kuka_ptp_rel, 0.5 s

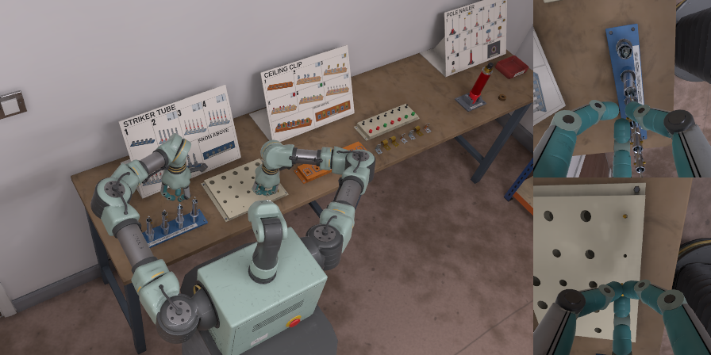R joints 78 59 -92 107 101 -90 -74, 482 -333 70, 12 0 -99, -86 50 -10, 0, tips 0 -8 146, 7 4 147, -7 4 146. L joints 99 7 -105 79 -106 94 -117, 532 -17 172, 0 0 -100, -93 -37 0, 9, tips 0 13 147, 11 -6 146, -11 -6 147. Torso joints 364. Base. Camera -476 455 1687, 48 -40 -78, -52 -85 11

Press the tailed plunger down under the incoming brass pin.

R: PTP_REL {A1 -5.99, A2 -5.09, A3 -0.82, A4 19.49, A5 -29.34, A6 -5.01, A7 30.22}
L: PTP_REL {A1 -0.02, A2 -0.07, A3 -0.02, A4 -0.15, A5 0.02, A6 0.02, A7 -0.09}
L: GRIP(10.1)
